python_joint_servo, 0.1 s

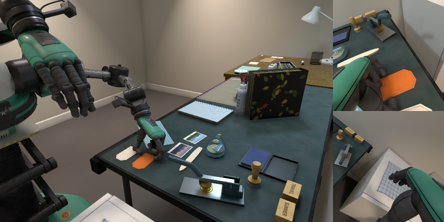R joints 130 16 -75 84 72 -98 64, 595 24 278, 0 0 -100, 100 0 0, 96, tips 15 -12 123, 21 106 124, 4 106 125, -13 107 122, -28 104 102. L joints 53 73 -37 117 63 -54 51, 572 249 -2, 1 -35 -94, -100 -7 1, 31, tips 16 -15 108, 16 -79 108, 6 -44 74, -10 -40 66, -22 -39 60. Torso joints 90. Camera 1002 -188 429, -57 72 -40, 80 60 -3
right.servo_j([2.267, 0.275, -1.310, 1.458, 1.255, -1.705, 1.123])
right.gripper.move(0.096)
right.move_thumb(0.015, -0.012, 0.123)
right.move_index(0.021, 0.106, 0.124)
right.move_middle(0.004, 0.106, 0.125)
right.move_ring(-0.013, 0.107, 0.122)
right.move_little(-0.028, 0.104, 0.102)
left.servo_j([0.919, 1.272, -0.653, 2.042, 1.095, -0.939, 0.895])
left.gripper.move(0.031)
left.move_thumb(0.016, -0.015, 0.108)
left.move_index(0.016, -0.079, 0.108)
left.move_middle(0.006, -0.044, 0.074)
left.move_ring(-0.010, -0.040, 0.066)
left.move_little(-0.022, -0.039, 0.060)
torso.move(0.090)

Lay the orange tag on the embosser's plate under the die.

right.servo_j([2.268, 0.273, -1.310, 1.455, 1.255, -1.705, 1.122])
left.servo_j([0.916, 1.268, -0.658, 2.039, 1.091, -0.937, 0.896])
left.gripper.move(0.026)
left.move_thumb(0.016, -0.019, 0.107)
left.move_index(0.016, -0.074, 0.108)
left.move_middle(0.006, -0.044, 0.075)
left.move_little(-0.021, -0.039, 0.060)
